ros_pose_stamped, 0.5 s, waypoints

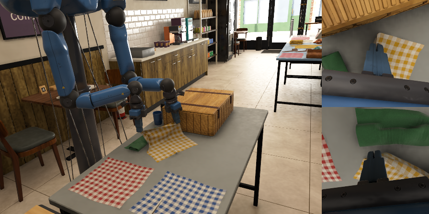R 347 -35 907, 0 0 -100, -17 99 0, 2. L 469 160 894, 10 19 -98, 89 -45 1, 2. Base. Camera 1058 -974 1451, -49 80 -34, 87 49 -7
right_pose: {position: {x: 0.3472, y: -0.0345, z: 0.9072}, orientation: {x: -0.083, y: 0.997, z: -0.002, w: 0.001}}
right_gripper: {position: 0.0016}
left_pose: {position: {x: 0.4691, y: 0.1596, z: 0.8944}, orientation: {x: -0.847, y: -0.520, z: -0.094, w: 0.053}}
left_gripper: {position: 0.0023}
base: {forward: 0.0000, left: 0.0000, turn_left: 0.000}

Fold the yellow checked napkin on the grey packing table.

right_pose: {position: {x: 0.3401, y: -0.0306, z: 0.8982}, orientation: {x: 0.056, y: 0.998, z: -0.004, w: -0.002}}
right_gripper: {position: 0.0000}
left_pose: {position: {x: 0.4622, y: 0.1628, z: 0.8867}, orientation: {x: -0.846, y: -0.519, z: -0.108, w: 0.060}}
left_gripper: {position: 0.0053}
base: {forward: -0.0001, left: 0.0001, turn_left: 0.000}
